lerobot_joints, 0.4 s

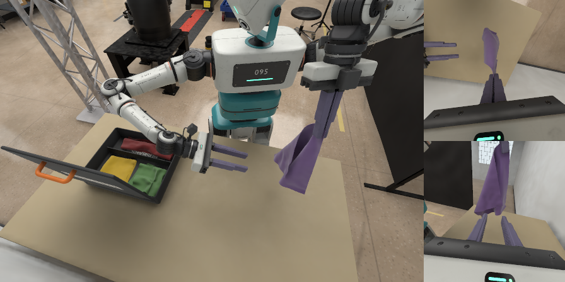R joints 72 75 -81 118 -30 36 -75, 428 -105 234, 20 93 -30, 98 -21 -1, 41. L joints 136 20 -98 87 115 -94 -113, 467 63 412, 34 1 -94, -2 100 0, 2. Torso joints 396. Base. Camera 746 -230 780, -61 4 -79, 10 99 -2
{"right_j1.pos": 71.5, "right_j2.pos": 75.1, "right_j3.pos": -80.7, "right_j4.pos": 118.1, "right_j5.pos": -30.2, "right_j6.pos": 36.2, "right_j7.pos": -74.8, "right_grip.pos": 32, "left_j1.pos": 136.4, "left_j2.pos": 19.5, "left_j3.pos": -97.5, "left_j4.pos": 86.6, "left_j5.pos": 114.5, "left_j6.pos": -93.7, "left_j7.pos": -112.9, "left_grip.pos": 1, "t1.pos": 395.6, "forward.pos": 0.0, "left.pos": 0.0, "turn_left.pos": 0.0}

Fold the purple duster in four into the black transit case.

{"right_j1.pos": 71.5, "right_j2.pos": 75.2, "right_j3.pos": -80.6, "right_j4.pos": 118.7, "right_j5.pos": -30.3, "right_j6.pos": 36.3, "right_j7.pos": -74.6, "right_grip.pos": 30, "left_j1.pos": 133.3, "left_j2.pos": 22.9, "left_j3.pos": -93.5, "left_j4.pos": 88.5, "left_j5.pos": 113.5, "left_j6.pos": -91.9, "left_j7.pos": -125.9, "left_grip.pos": 0, "t1.pos": 395.6, "forward.pos": 0.0, "left.pos": 0.0, "turn_left.pos": 0.0}
